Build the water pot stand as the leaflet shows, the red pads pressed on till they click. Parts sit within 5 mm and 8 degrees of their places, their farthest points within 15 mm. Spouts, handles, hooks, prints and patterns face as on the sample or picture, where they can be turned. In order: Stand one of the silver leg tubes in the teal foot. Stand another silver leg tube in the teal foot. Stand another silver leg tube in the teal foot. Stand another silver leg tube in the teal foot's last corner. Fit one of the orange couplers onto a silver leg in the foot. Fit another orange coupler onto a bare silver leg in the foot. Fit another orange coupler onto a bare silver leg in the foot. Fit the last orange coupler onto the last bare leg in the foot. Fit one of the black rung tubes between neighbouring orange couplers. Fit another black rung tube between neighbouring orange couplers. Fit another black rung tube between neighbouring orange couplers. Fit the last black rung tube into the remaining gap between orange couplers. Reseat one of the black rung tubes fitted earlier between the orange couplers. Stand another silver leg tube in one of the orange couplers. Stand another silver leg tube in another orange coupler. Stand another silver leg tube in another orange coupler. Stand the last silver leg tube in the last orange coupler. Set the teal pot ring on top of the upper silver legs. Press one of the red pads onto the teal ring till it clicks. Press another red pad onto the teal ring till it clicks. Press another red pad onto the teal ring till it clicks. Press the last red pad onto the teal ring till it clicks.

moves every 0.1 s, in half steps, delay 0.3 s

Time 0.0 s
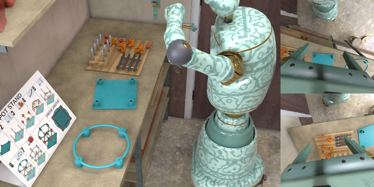C541 R515739685500600500484500401110e569702730 L531744592500600499483499401110e529689520

hold
R502494499 L502494499
R502484499e505482497 L503484501e512478500
R504470500e509466495 L504470500e521458500
R506456499501500502500e512452493 L504458500501500502500e522446499
R504448500e511446491 L503448498e522444499
R502440499e512440489 L502442499e523440501
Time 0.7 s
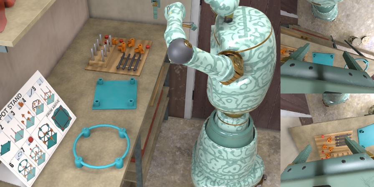C541 R514737685500600500484500401110e569700730 L531742592500600499483499401110e530687520

R500442500e512440489 L500442500e522442502
R500450500e512440489 L500450500e517448502
R500458500e515440489 L502458499e513452502
R499454498e517432486 L500454500e515450503
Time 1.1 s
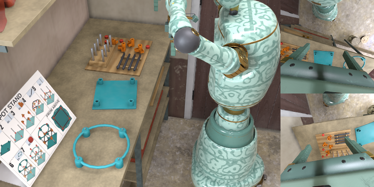C541 R515725685500600500484500401110e571689728 L532731592500600499483499401110e536675520

R502458499e515436487 L500458500e511454503
R502456499e519430485 L500456500e511454503
R500456500e520424479 L502458499e510454501
R499456498e521420476 L500458500e510454501
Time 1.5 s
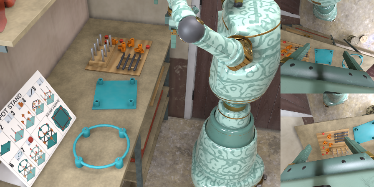C541 R515716685500600501484501401110e574676725 L532721592500600499483499401110e539665520

R503452498e520428482 L499456498e511454503
R508450498499500503500e517442490 L500456500e511454503
R507454501e515454498 L500464500e506458503
R505470501e508466502 L500478500e502466503
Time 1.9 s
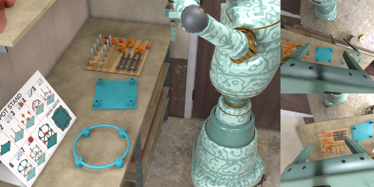C541 R515707685500600501484501401110e578660721 L532712592500600499483499401110e541655520

R503486501
hold
hold
L500496500500500500500
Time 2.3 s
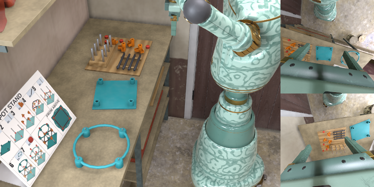C541 R516699685499600500484500401110e581650720 L532706592500600499483499401110e543646521

hold
hold
B502501505
B506504514
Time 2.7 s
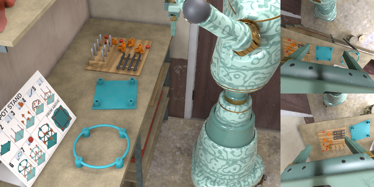C541 R516699685499600500484500401110e581650720 L531706592500600499483499401110e542646521

B511507525
B515509535
B519511544
B522514551
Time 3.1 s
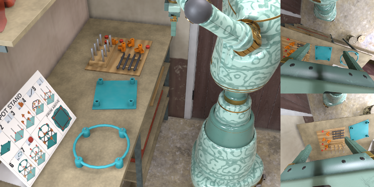C541 R513699682498600500486500401110e578650719 L531706589500600499486499401110e543646519

B525516556
B526517561
B527517563
B527517564
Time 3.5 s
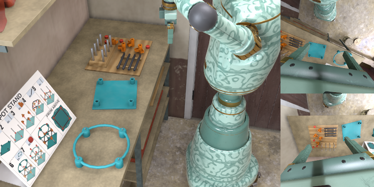C541 R495699664498600500499500400110e556650710 L525706574500600499499499400110e546646507

B527517563
B526517560
B524515555
B520513547
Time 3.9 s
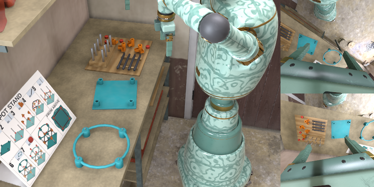C541 R474699635499600500518500402110e527650692 L520706552500600499517499401110e553646491

B517511540
R505498504 B514508532
B510505521
B505503511
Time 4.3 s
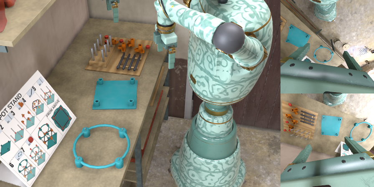C541 R461699607499600500532500405110e504650671 L519706533500600500532500405110e561646477

hold
hold
hold
hold
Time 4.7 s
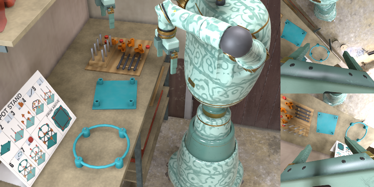C541 R457699597499600500537500407110e495650661 L519706526501600500537500407110e566646471

hold
hold
hold
R505508513500512500460 L509502488500498500500
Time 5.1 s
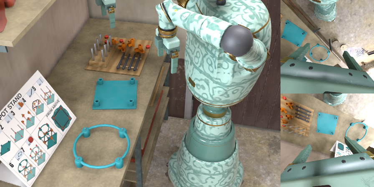C541 R458699598499600500537500407110e495650661 L519706526500600500537499407110e566646472

R507518524499524498460 L516506472500494500500
R510524533499534498460 L528514452500488500500
R512526537499538498460 L538520434500486500500
R512526537499538498500 L547526420500484500500
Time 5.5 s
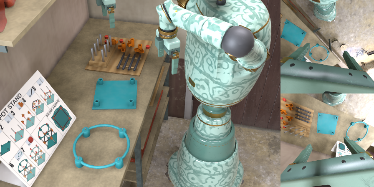C541 R458700600499600500532500405089e495650662 L520706525501600500538499407110e566646471

R512528537498538497500 L550528414500482500500
R510528538500538496500 L546526419500482500500
R511530540500540496500 L542524425499482498500
R511528540499540498500e505538541 L532518443497486499500
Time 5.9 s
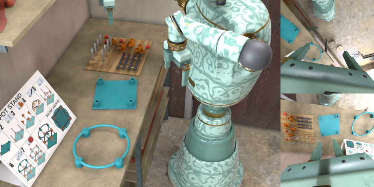C541 R460706607500600499506499400034e496654670 L528711511500600500547500412110e578652461

R511528540499538498500 L520512463497492499500
R509530541501538497500 L511504482
R508530539501538497500
R510528538498538497500
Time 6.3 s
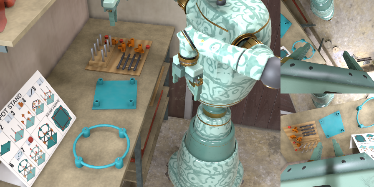C541 R463712615501600497478498403034e498660679 L536715497500600500557500418110e592661453

R510528538498540497500
R508530539499540498500e513548534
R506530538499538498500
R503532537501538497500 L500500500
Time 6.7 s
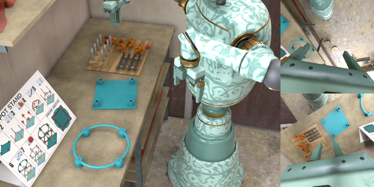C541 R465718623503600496452498412034e500667686 L536716496500600500557500418110e594662452

R502532536500538496500
R499532535499538498500
R497532534499538498500
R493532536499538498500
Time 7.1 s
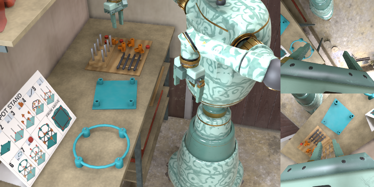C541 R465725631503600495429499430034e504677693 L536716496500600500557500418110e594662452

R489532534499538498500
R487534533499540498500
R483534531499540498500
R482534529497538499500
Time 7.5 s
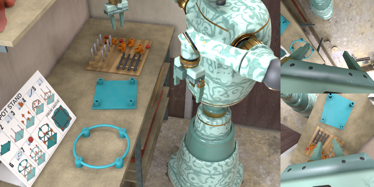C541 R465732639503600493412499452034e508683698 L536716496500600500557500418110e594662452

R479534528498538501500
R474534527498538501500
R473532525498538501500
R469532522498540501500
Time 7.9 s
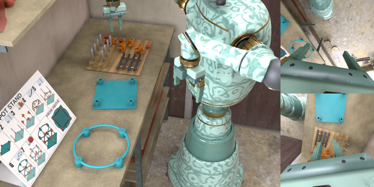C541 R461739645502600491402500478034e511689701 L536716496500600500557500418110e594662452

R468532521498538501500
R467530519497538502500
R464530518498538504500
R462530517499540503500
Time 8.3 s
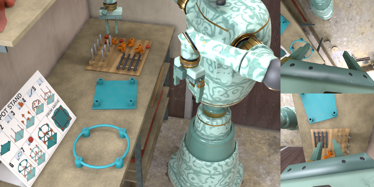C541 R455746650499599490400499506034e512691702 L536716496500600500557500418110e594662452

R462528515498538501500
R462528515497538502500
R462528515497538502500
R461528516498540501500
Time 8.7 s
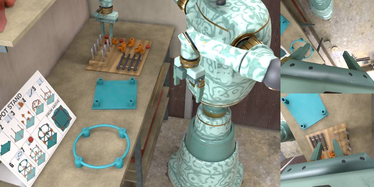C541 R447753654495599489406498534034e510692701 L536716496500600500557500418110e594662452

R461528516498538501500
R462528515498538501500
R461528516497540502500
R461528516498538504500
